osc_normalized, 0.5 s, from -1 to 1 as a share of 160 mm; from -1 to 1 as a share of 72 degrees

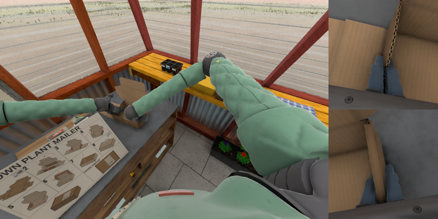R 671 10 827, 44 -31 -84, -57 -82 0, 9. L 794 198 822, 46 -33 -82, -58 -82 0, 3. Base. Head -13 47. Camera 140 -14 1479, 66 -15 -74, -22 -98 0

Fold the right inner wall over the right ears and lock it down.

[-0.004, 0.001, -0.038, 0.002, -0.002, -0.003, 0.86, 0.000, 0.000, 0.000, 0.000, 0.000, 0.000, 0.68, 0.000, 0.000, -0.001, 0.000, 0.000]
